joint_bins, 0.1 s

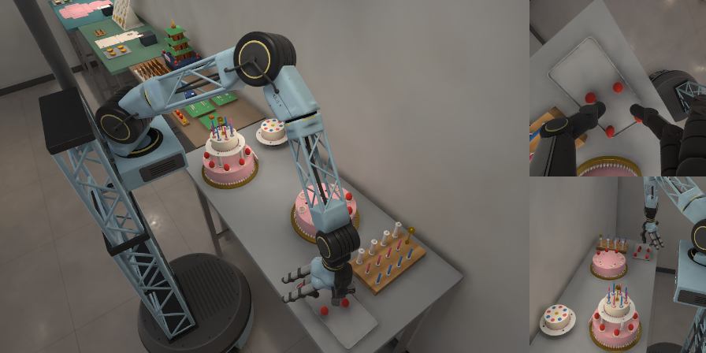R joints 44 62 -27 94 -140 -38 -58, 365 -622 97, -3 3 -100, -82 57 5, 41, tips 0 -33 176, 30 122 159, 0 31 178, -30 125 157. Torso joints 765. Camera 20 -992 1075, 32 65 -69, 86 -50 -8

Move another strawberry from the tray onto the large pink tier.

129 129 129 127 128 129 127 69 128 128 128 128 128 128 128 128 128 128 128 128 127
